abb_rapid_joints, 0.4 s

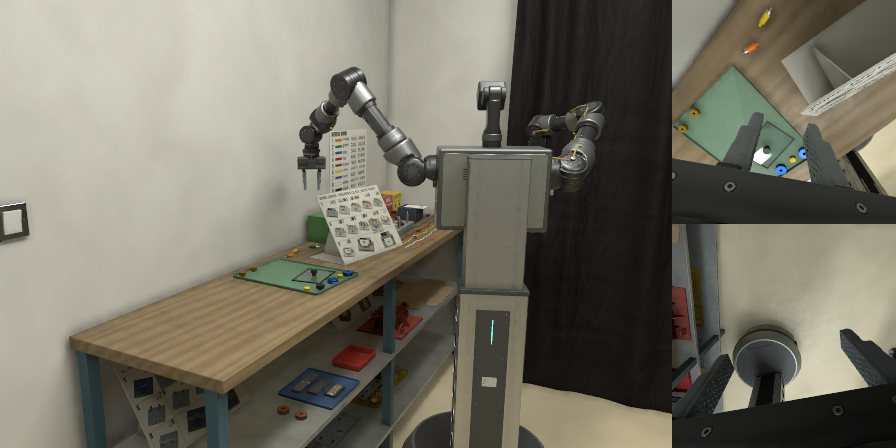R joints 123 27 -123 90 -74 29 148, 568 -271 257, 0 0 -100, 0 -100 0, 110. L joints -6 146 -43 104 -28 44 -59, 298 657 303, 0 0 -100, 19 -98 1, 43. Torso joints 761. Base. Camera -1874 273 612, 97 13 -20, 13 -99 0
T_ROB_R: MoveAbsJ [123.1,27.4,-122.5,89.9,-74.3,29.1,148.1], vmax, fine, tool0;
T_ROB_R: g_MoveTo 110.0;
T_ROB_L: MoveAbsJ [-5.7,146.0,-43.0,104.1,-27.7,43.8,-58.9], vmax, fine, tool0;
T_ROB_L: g_MoveTo 42.7;
Set_torso [761.1];
Set_base [0.0,0.0,0.0];

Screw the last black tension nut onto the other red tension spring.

T_ROB_R: MoveAbsJ [122.9,27.4,-122.7,89.4,-74.2,29.1,147.6], vmax, fine, tool0;
T_ROB_L: MoveAbsJ [-6.3,146.1,-42.3,104.0,-27.8,43.8,-58.4], vmax, fine, tool0;
Set_base [-33.8,-1.3,4.5];
